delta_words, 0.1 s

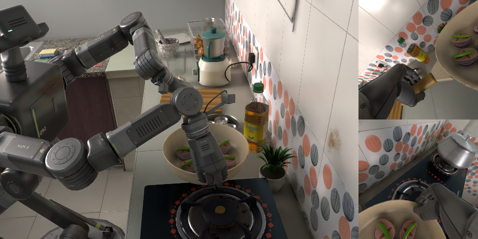R 65 623 685, 18 95 26, 27 20 -94, 0, tips 15 40 124, 20 52 126, 4 52 125, -13 48 122, -27 49 110. L -23 619 1002, -3 99 10, -96 0 -27, 25, tips 15 -26 124, 20 -66 125, 4 -67 125, -12 -67 122, -28 -63 109. Base. Camera 1631, -4 54 84, 100 7 0

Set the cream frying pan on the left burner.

R left 1 near 39 cw 3t504532483i499480490m501490495r502492496l500500500 L right 15 up 2 near 37 cw 3 close 15t505464485i499518493m500510496r501507498l500500500 B500500500
